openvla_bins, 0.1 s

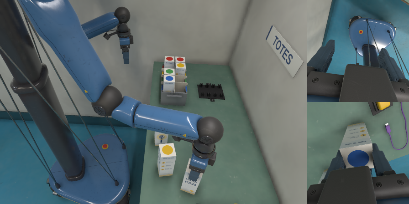R 147 237 713, -3 71 70, -35 65 -68, 55. L -153 -252 1115, -3 71 70, 19 69 -70, 94. Base. Camera 806, 3 -71 -70

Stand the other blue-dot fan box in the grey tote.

128 127 127 128 128 128 136 128 128 128 128 128 128 255 128 128 128
